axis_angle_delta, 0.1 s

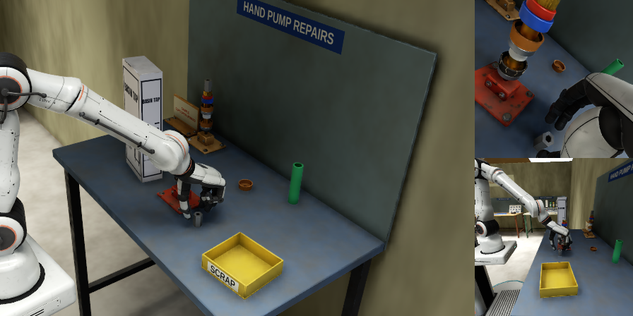R 574 -124 59, 0 1 -100, 100 6 0, 45, tips 21 33 177, 33 99 178, 9 100 178, -14 57 93, -31 56 84. Camera -286 -1073 981, 63 59 -50, 71 -70 7

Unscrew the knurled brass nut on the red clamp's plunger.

position: 0.3 0.6 5.0; rotation: -0.19 0.08 -0.98 2.6; gripper: 4.5; thumb: 0.0 0.0 0.0; index: 0.0 0.0 0.0; middle: 0.0 0.1 0.0; ring: 0.0 0.0 0.0; little: 0.0 0.0 -0.1
